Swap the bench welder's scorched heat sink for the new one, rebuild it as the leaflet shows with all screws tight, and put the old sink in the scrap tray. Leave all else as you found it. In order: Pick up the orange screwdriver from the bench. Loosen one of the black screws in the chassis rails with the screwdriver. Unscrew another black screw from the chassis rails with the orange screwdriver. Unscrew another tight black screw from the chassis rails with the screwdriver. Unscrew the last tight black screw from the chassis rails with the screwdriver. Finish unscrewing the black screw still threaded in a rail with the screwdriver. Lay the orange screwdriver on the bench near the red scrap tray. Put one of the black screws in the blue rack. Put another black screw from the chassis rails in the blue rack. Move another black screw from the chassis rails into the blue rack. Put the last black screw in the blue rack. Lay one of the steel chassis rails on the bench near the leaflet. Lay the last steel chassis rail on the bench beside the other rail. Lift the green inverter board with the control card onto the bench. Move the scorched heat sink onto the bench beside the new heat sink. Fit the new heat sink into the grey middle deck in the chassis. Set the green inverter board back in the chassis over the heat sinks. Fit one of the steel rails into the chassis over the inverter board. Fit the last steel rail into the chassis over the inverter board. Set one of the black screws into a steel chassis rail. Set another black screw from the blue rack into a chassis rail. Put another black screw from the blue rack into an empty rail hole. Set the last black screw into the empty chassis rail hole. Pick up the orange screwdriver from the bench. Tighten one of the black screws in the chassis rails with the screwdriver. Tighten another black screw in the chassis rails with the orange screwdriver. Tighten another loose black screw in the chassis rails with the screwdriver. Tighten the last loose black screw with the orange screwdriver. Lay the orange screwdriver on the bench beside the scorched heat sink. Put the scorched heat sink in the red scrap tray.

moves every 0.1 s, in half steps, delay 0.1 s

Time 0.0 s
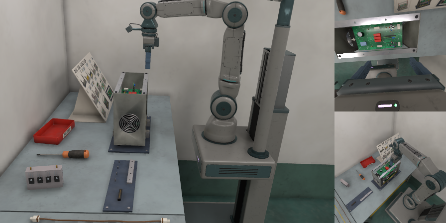C522 R483581587498600500496500600110e569520568

hold
R493496520499500504500
R485490548500500510500
R478488568499500514500
R477488572499500514500
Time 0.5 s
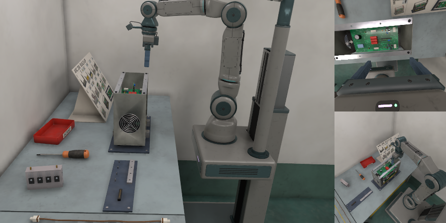C522 R480579596492600499496500600110e567520569

R475492571499500514500
R478494568499500514500
R477494565501500516500
R474494566501500516500
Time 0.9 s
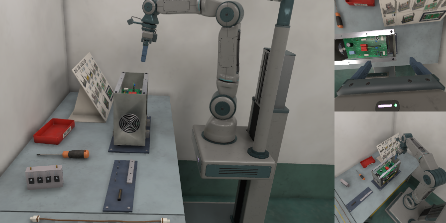C522 R474578612479598499495500600110e563520571

R474492566499500514500
R474492566499500514500
R474498563501500516500
R472508559501500516500
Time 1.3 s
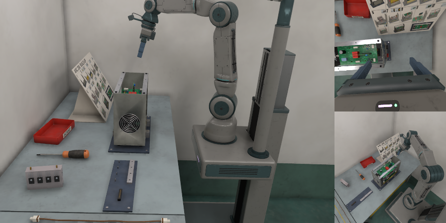C522 R470577625470595499495500600110e557521575

R470514558499502514500
R469516556498502516500
R467516558500500517500
R467514558501500516500
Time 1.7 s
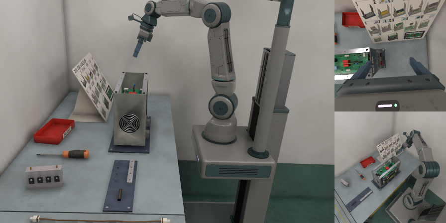C522 R463580638459591498496500600110e550523579

R466516557499500514500
R466520557499500514500
R467520558501500516500
R470518558501500516500
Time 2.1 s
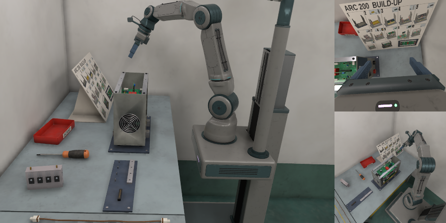C522 R455584650450586498496500600110e542526586

R478512543499500512500
hold
R499500502
hold
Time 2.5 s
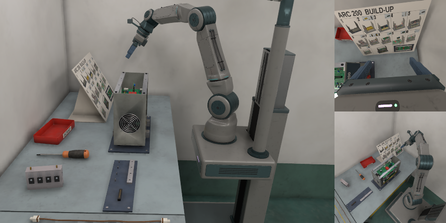C522 R453586656446584497495500600110e539527590

hold
R502492484501500498500
R505480459502500494500
R508470441501500491500
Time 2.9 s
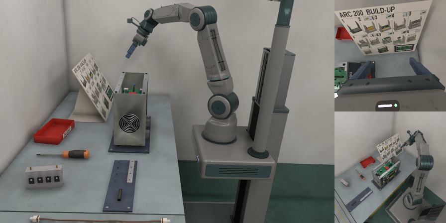C522 R453584652447585498496500600110e541526587

R508468439500500490500
R505468439500500490500
R505470439500500490500
R505472439500500490500
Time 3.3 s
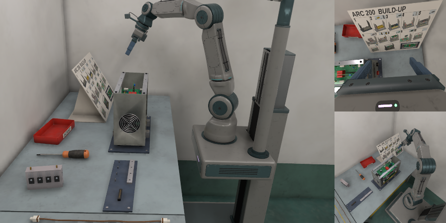C522 R455576637454589498496500600110e546524581

R505472439500500490500
R504470441500500490500
R504468441499500492500
R503476435500500493500
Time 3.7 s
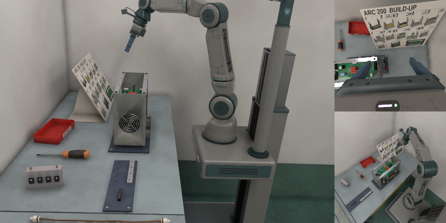C522 R455570625460591498496500600110e550522577

R500490428500500493500
R498500424500500493500
R498502429499500494500
R499502430499498494500
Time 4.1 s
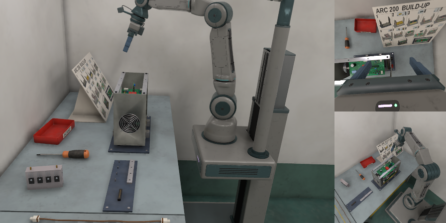C522 R455569610464593499496500600110e554521573

R498504429500498493500
R497504426500500493500
R498502424499500494500
R501502424499500494500
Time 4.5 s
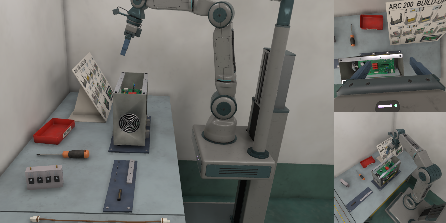C522 R455570593468595499496500600110e556521571

R502502427500500493500
R500504428500500493500
R502504430499500494500
R502504430499500494500
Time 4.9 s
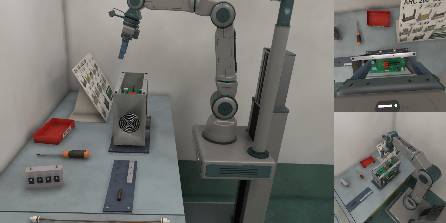C522 R455571578473596499496500600110e557521569

R500500428499500494500
R499500427499500494500
R501502424500498493500
R504502424500498493500
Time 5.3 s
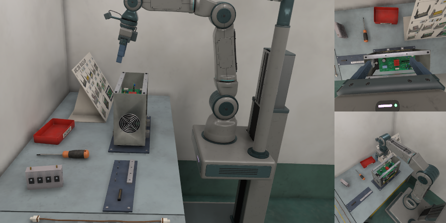C522 R455571562477597499496500600110e554521567

R501502424499500494500
R500500426501500496500
R500502428499500494500
R502504427499500494500
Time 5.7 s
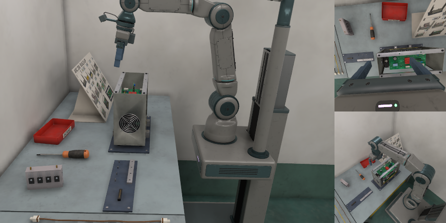C522 R456571545482598499496500600110e550522564

R503504425499500494500
R503502425500500493500
R502500430500500493500
R500498428499500494500
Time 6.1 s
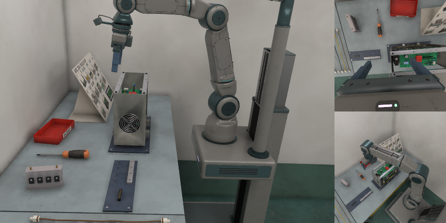C522 R456571527487599500496500600110e544523560

R500498426499500494500
R499498444
R498500476
hold
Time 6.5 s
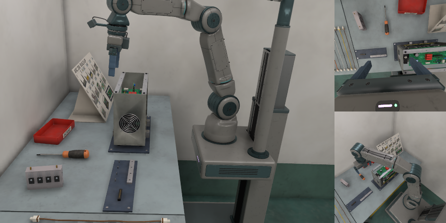C522 R456571518489599500496500600110e539525556

hold
R502502497
R511514478501500498500
R520528460500500497500
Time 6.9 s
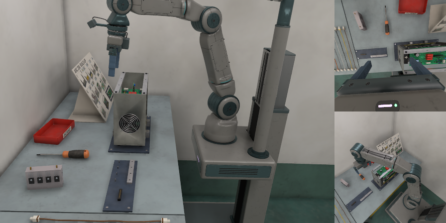C522 R457572516489599500496500600110e539525556

R519538450500500497500
R520538453500500497500
R519540454500500497500
R521540454500500497500
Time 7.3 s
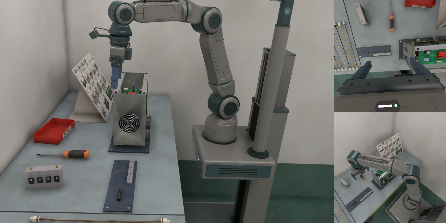C522 R461581506492600500496500600110e539526553

R522538449500498497500
R523534448
R525532449500500497500
R525534452
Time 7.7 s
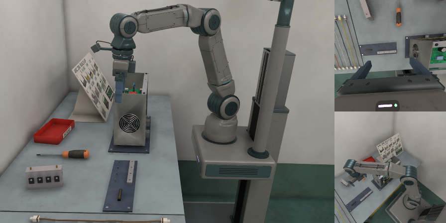C522 R466589494494600500496500600110e537527550

R520550463500500497500
R514564473501500496500
R511570481
R510570480
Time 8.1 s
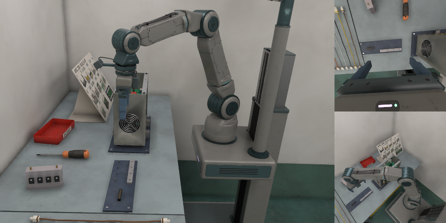C522 R470602488496600500496500600110e535529546

R511568478500500497500
R512568477
R514570478
R514566481498500499500
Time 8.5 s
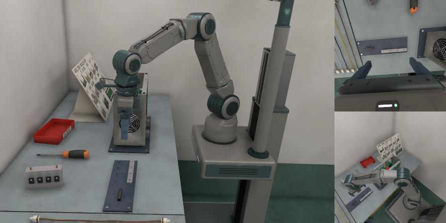C522 R472617483497600500496500600110e531531542

R508540489
hold
R500500500500500500500
hold
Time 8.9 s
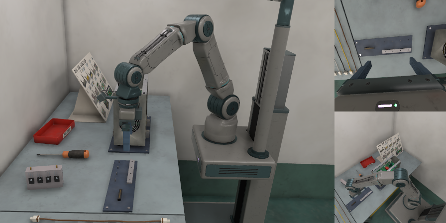C522 R473622481498600500496500600110e530532541

hold
hold
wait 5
Re497492498
R499502502e495486496
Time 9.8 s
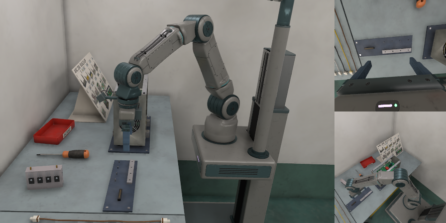C522 R473622481498600500496500600110e530532541

Re492480494
Re490478493
Re490474493
Re489472492
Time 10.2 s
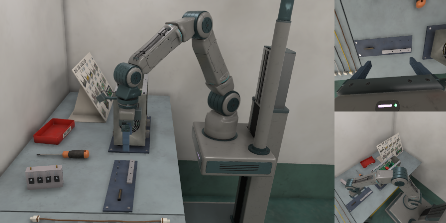C522 R473622481498600500496500600110e528527539

Re487470491
Re487470491
Re487470491
Re487470491
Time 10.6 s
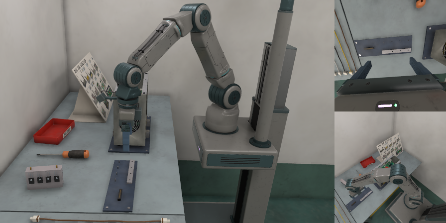C522 R473622481498600500496500600110e525521537

Re487474491
R500498500e489476492
Re490480493
Re494486495
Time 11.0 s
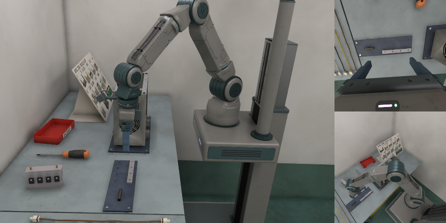C522 R473622481498600500496500600110e522515536

R500498500e495490496
hold
hold
hold
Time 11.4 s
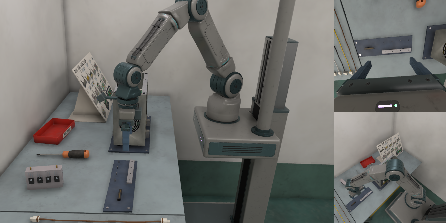C522 R473622481498600500496500600110e522514535

hold
R471500516500500510493
R440502531500500520486
R427506538499500522500
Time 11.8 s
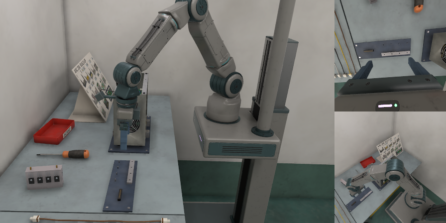C522 R465623485489599500496500600096e522514536

R426508537498500523493
R428510537499500524500
R430512538499500524494
R430512538499500524500
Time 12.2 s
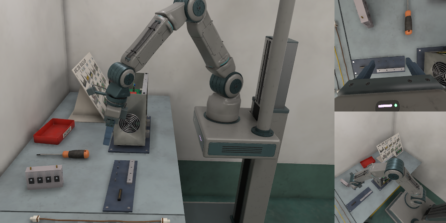C522 R449625494472596499496500600083e520515536

R430514538499500522493
R444520536499500522500
R454528536499500522493
R461534533500500520500
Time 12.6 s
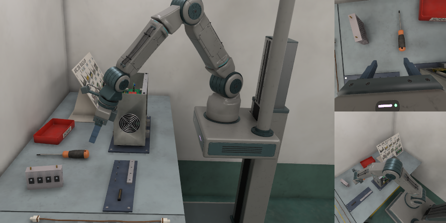C522 R438630501459591498496500600069e518517534

R458536534499500519493
R458538534499500519500
R458538534499500519493
R460538530501500518500
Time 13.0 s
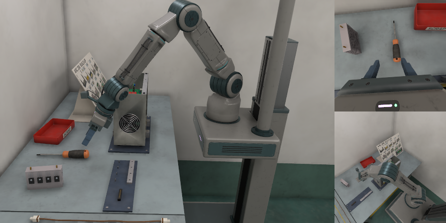C522 R429638508447584497496500600055e516523527

R466534530500500517500
R480520517499500512500
R492506507
hold
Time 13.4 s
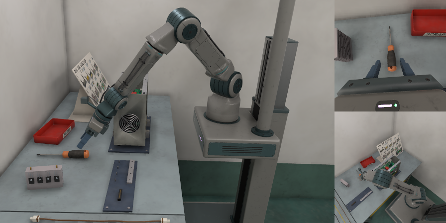C522 R424643512440580497496500600055e515528519

hold
hold
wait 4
R501518506500500500496
R501536508500500500491
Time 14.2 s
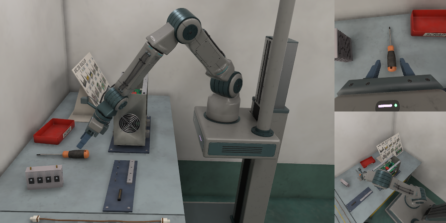C522 R424643512440580497496500600055e515529518

R502546507
R503546502
R502536501
R500526500
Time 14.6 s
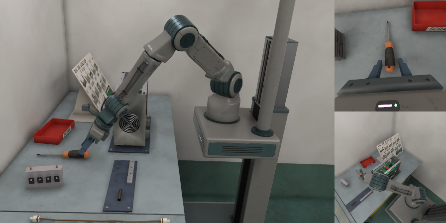C522 R425653513440580498496500600046e513536513

R500518500
R502516501
R500510500
hold
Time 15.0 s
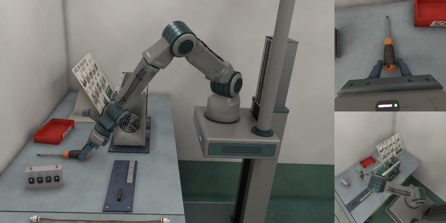C522 R425657513440580498496500600046e512539511

R499500502
hold
R500500500500500500497
hold
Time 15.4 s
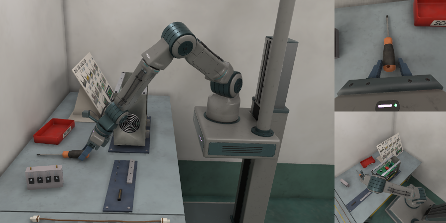C522 R425657513440580498496500600045e512539511

R500500500500500500497
hold
R502500501500500500497
hold
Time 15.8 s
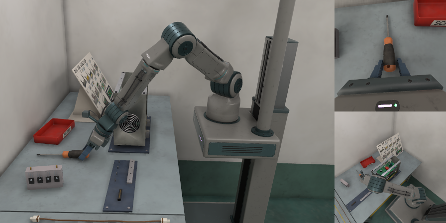C522 R425657513440580498496500600037e512539511

R500498500500500500497
hold
R500500500500500500497
hold
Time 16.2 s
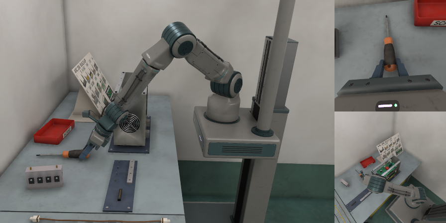C522 R425657513440580498496500600033e512539511

hold
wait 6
R497486500
R496474499
R496466499
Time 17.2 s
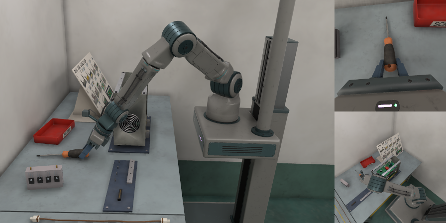C522 R424654513440580498496500600033e512537512

R498466496
R496456492
R495446489
R495440489
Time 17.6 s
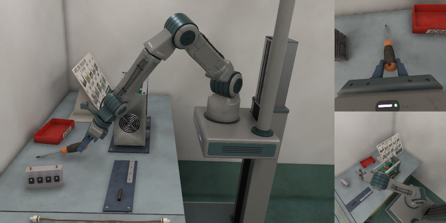C522 R423645511440580498496500600033e514530518

R494440488
R494438488
R494442491
R498464496
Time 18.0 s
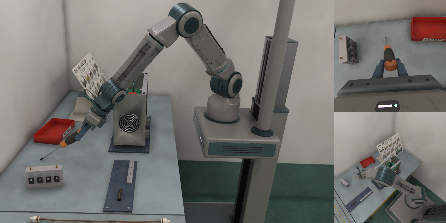C522 R422631509440580498496500600033e517523525

R500488500
hold
R500500500
hold
hold
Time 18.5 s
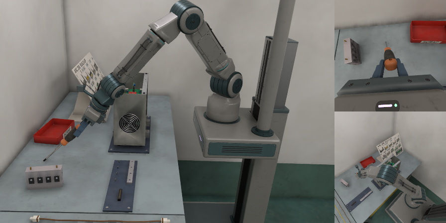C522 R422631509440580498496500600033e518522526

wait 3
R505484496500500493500
R510468490501500486500e485476561
R511456491500500483500
R513456489501500481500
